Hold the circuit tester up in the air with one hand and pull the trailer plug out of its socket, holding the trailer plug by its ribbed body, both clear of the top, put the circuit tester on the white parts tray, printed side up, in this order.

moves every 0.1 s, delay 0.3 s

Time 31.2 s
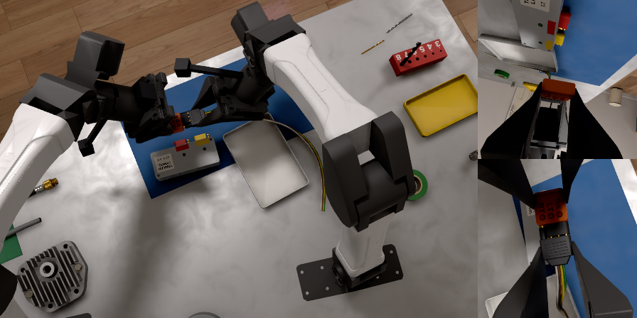C577 R482700315449584480472506596032 L466699312570571509472515595033

hold
R597537537504521460500 L365544423455476555500
R603539539503524457500 L357545419452473558500
R604539539503524456500 L356545418452473558500
R603539538504522457500 L358544418453475558500
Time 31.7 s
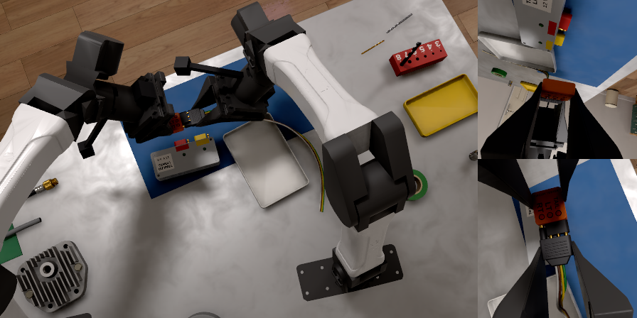C577 R482701315449584480474507596032 L466699312570571509470517594033

R601539533506515458500 L362545418455482555500
R600539527507508459500 L366545417457489553500
R600538527508508459500 L367544418458489553500
R599536530507513459500 L368542421457484553500
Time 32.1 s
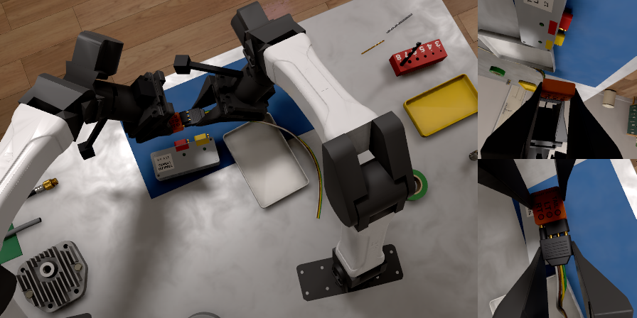C577 R482701316449584480476508597032 L466699312569571510468518593033

R565521522502516473500 L411520445469484537500
R525510506498513485500 L462504470484489522500
R507505496497505492500
R504503492498498494500 L497498489496502504500
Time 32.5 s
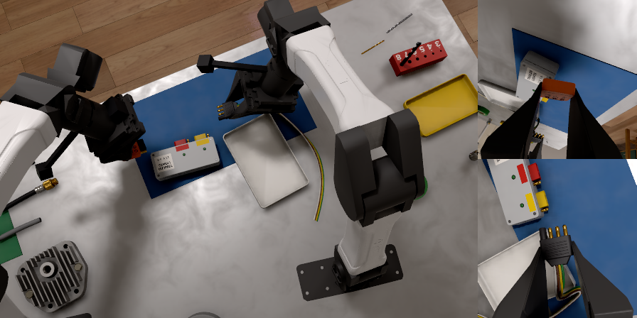C577 R501708323469594489484506598032 L440710299544590494453529583033

R502502492 L501499493
R501500496500497498500
R502500499500499499500
hold
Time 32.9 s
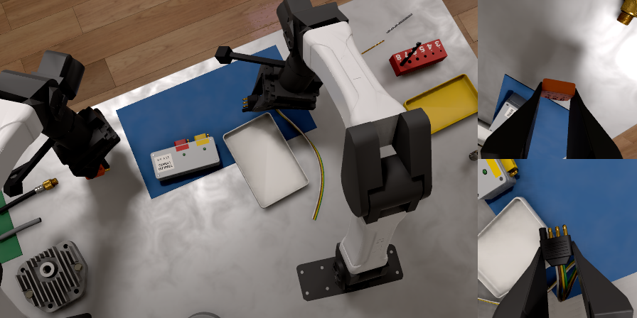C577 R508710325479597490494509599032 L430711292529595485440530574033

L502499498
R498502500500499500500 L509496498501501500500
R494503502500499501500 L518493499503501498500
R489505504499499503500 L534488501507501496500
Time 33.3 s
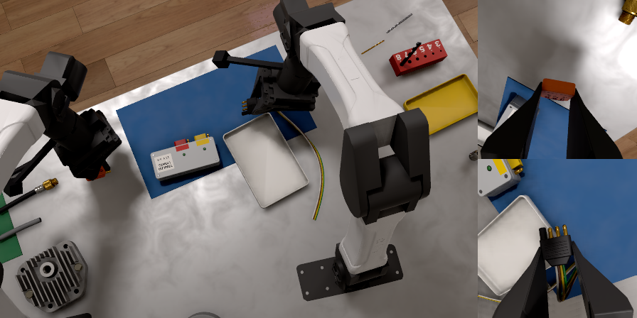C577 R508710324480597490492509599032 L431711292528595484442530575033

R485507505499499504500 L548483503510500493500
R480508508499499506500 L560482504513500492500
R476508510499498507500 L563485505514500491500
R474510512499498508500 L566490505514500491500
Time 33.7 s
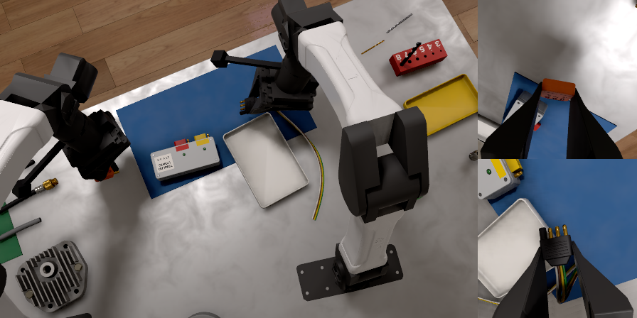C577 R506711325479597489491509599032 L437709292530594487443529577033

R474511512499498508500 L567494504514500490500
R475512512499499508500 L568498504514501490500
R476511511500499508500 L568499505515501490500
R482512508500499506500 L567498506514501490500
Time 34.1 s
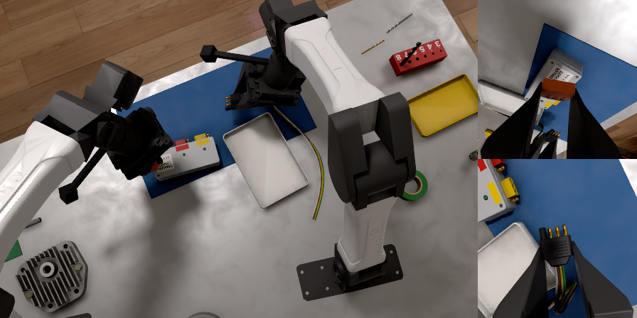C577 R498714328471595488488509599032 L460704294540592503446521581033

R488512505499499504500 L567501506514500491500
R493512503 L563509504512500492500
R496512502 L557516503510500494500
R497512501500500501500 L546524503506501496500
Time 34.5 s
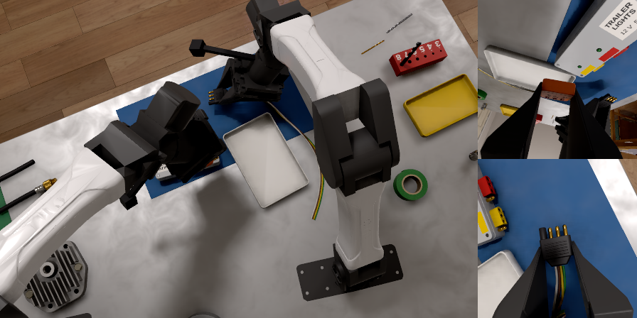C577 R489718332462592487486508599032 L485704296552583519449512585033

R499511500 L534530502
R500510498 L523532501
R499509496 L514529502501500499500
R501508498 L508523502
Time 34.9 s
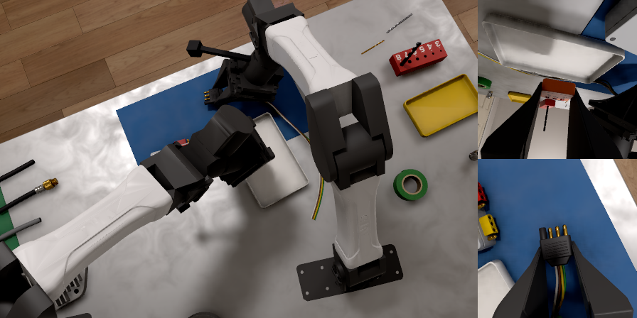C577 R487722333460591487485508599032 L506709297558576529449505586033

L504519500
R501505498 L502515499
L501512499
hold
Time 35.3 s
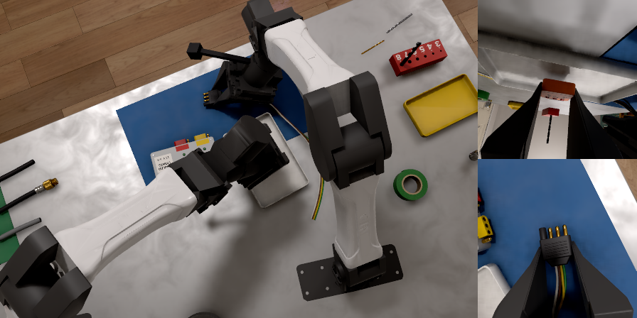C577 R487724333459590487485507599032 L512719298559575530450505587033

hold
hold
R501502498499500499518 L500502498499499501517
R501499498 L500499498
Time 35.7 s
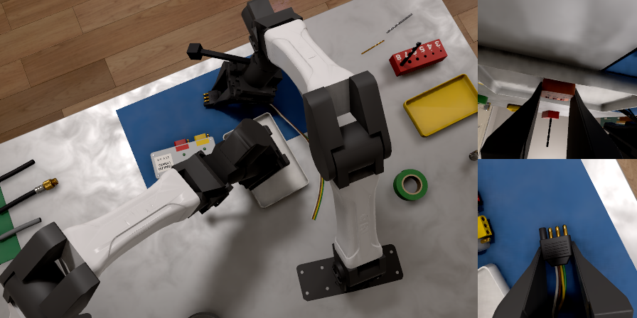C577 R487724333459590487485507599032 L513722298560574530450505587033

L500499499
R501500504 L500498500
R500496504 L502494500
R500491505 L502489500
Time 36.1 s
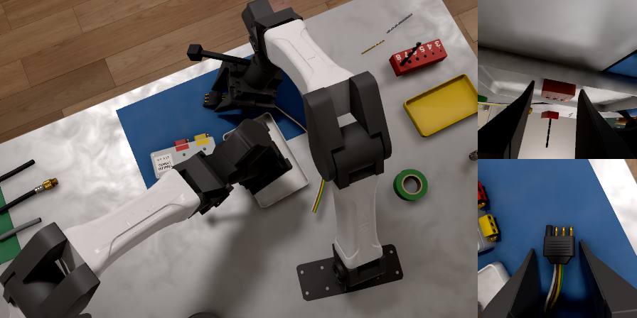C577 R487724332460590485485510598050 L513722298559575530450505586050

R504481506 L499479500
R507470506 L496470496
R511458506 L490459492
R514451506 L484454489
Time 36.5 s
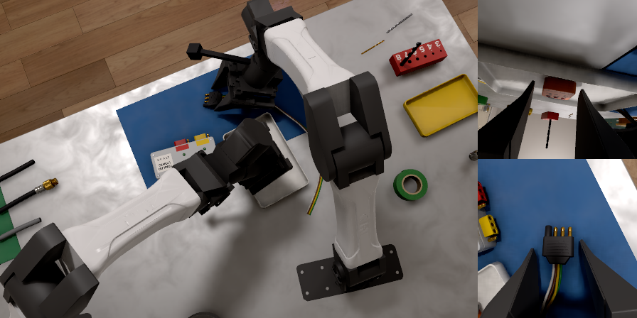C577 R487722332460590485485509598050 L512721298559575530450505586050

R515450506 L481455488
R515454505 L480462489
R512464504 L481474492
R508475502 L485483494
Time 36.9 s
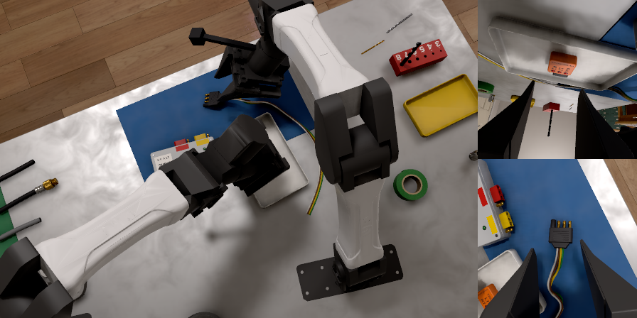C577 R490712334460590485485509598050 L510711296558576529449505586050

R505485501 L491492496
hold
hold
hold
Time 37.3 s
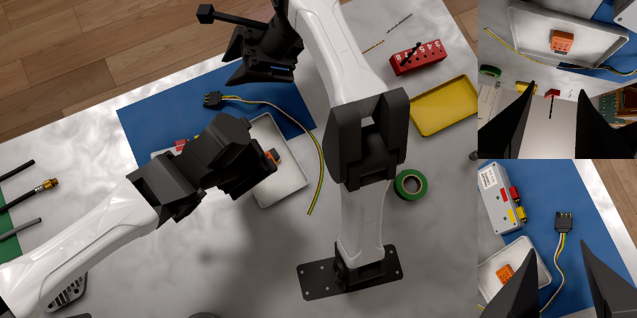C577 R495696335460590486485509599050 L503698293559575530449505586050

hold
hold
hold
hold
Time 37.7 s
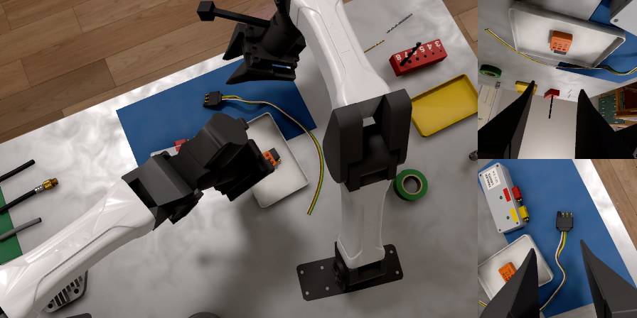C577 R495694335460590486485509599050 L502697292559575530449505586050

hold
hold
hold
hold
